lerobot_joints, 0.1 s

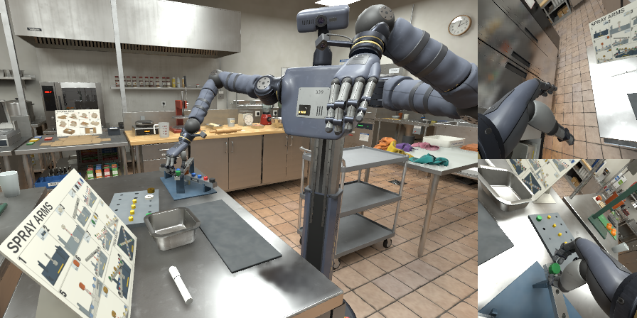R joints 34 104 -78 114 35 -16 63, 363 -515 1030, -1 0 -100, 99 -11 -1, 30, tips 15 25 124, 24 69 125, 6 69 125, -10 40 65, -21 39 59. L joints 81 49 -53 107 63 -97 47, 563 237 1328, 0 0 -100, -100 0 0, 96, tips 15 12 123, 21 -106 124, 4 -106 125, -13 -107 122, -28 -104 102. Torso joints 890. Base. Camera 1100 383 1392, -77 -58 -26, -60 80 1
{"right_j1.pos": 34.1, "right_j2.pos": 104.1, "right_j3.pos": -78.2, "right_j4.pos": 113.5, "right_j5.pos": 35.5, "right_j6.pos": -16.0, "right_j7.pos": 62.6, "right_grip.pos": 31, "right_thumb_x.pos": 15.0, "right_thumb_y.pos": 24.6, "right_thumb_z.pos": 124.1, "right_index_x.pos": 24.2, "right_index_y.pos": 68.9, "right_index_z.pos": 125.2, "right_middle_x.pos": 6.3, "right_middle_y.pos": 69.2, "right_middle_z.pos": 125.4, "right_ring_x.pos": -9.9, "right_ring_y.pos": 39.6, "right_ring_z.pos": 64.8, "right_little_x.pos": -21.1, "right_little_y.pos": 39.3, "right_little_z.pos": 58.7, "left_j1.pos": 80.9, "left_j2.pos": 49.4, "left_j3.pos": -53.2, "left_j4.pos": 107.3, "left_j5.pos": 62.8, "left_j6.pos": -96.8, "left_j7.pos": 46.8, "left_grip.pos": 100, "left_thumb_x.pos": 15.1, "left_thumb_y.pos": 12.0, "left_thumb_z.pos": 123.1, "left_index_x.pos": 21.1, "left_index_y.pos": -105.7, "left_index_z.pos": 124.2, "left_middle_x.pos": 4.0, "left_middle_y.pos": -106.2, "left_middle_z.pos": 125.3, "left_ring_x.pos": -12.5, "left_ring_y.pos": -106.9, "left_ring_z.pos": 121.5, "left_little_x.pos": -28.1, "left_little_y.pos": -104.4, "left_little_z.pos": 102.2, "t1.pos": 889.6, "forward.pos": 0.0, "left.pos": 0.0, "turn_left.pos": 0.0}

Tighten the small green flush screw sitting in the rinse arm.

{"right_j1.pos": 25.7, "right_j2.pos": 104.9, "right_j3.pos": -71.8, "right_j4.pos": 111.4, "right_j5.pos": 42.7, "right_j6.pos": -9.4, "right_j7.pos": 53.0, "right_grip.pos": 31, "right_thumb_x.pos": 15.1, "right_thumb_y.pos": 24.6, "right_thumb_z.pos": 124.2, "right_index_x.pos": 24.2, "right_index_y.pos": 68.1, "right_index_z.pos": 125.2, "right_middle_x.pos": 6.3, "right_middle_y.pos": 69.0, "right_middle_z.pos": 125.5, "right_ring_x.pos": -9.9, "right_ring_y.pos": 40.5, "right_ring_z.pos": 65.7, "right_little_x.pos": -20.7, "right_little_y.pos": 39.3, "right_little_z.pos": 59.0, "left_j1.pos": 80.9, "left_j2.pos": 49.4, "left_j3.pos": -53.2, "left_j4.pos": 107.3, "left_j5.pos": 62.8, "left_j6.pos": -96.8, "left_j7.pos": 46.8, "left_grip.pos": 100, "left_thumb_x.pos": 15.1, "left_thumb_y.pos": 12.0, "left_thumb_z.pos": 123.1, "left_index_x.pos": 21.1, "left_index_y.pos": -105.7, "left_index_z.pos": 124.2, "left_middle_x.pos": 4.0, "left_middle_y.pos": -106.2, "left_middle_z.pos": 125.3, "left_ring_x.pos": -12.5, "left_ring_y.pos": -106.9, "left_ring_z.pos": 121.5, "left_little_x.pos": -28.1, "left_little_y.pos": -104.4, "left_little_z.pos": 102.2, "t1.pos": 889.6, "forward.pos": 0.0, "left.pos": 0.0, "turn_left.pos": 0.0}
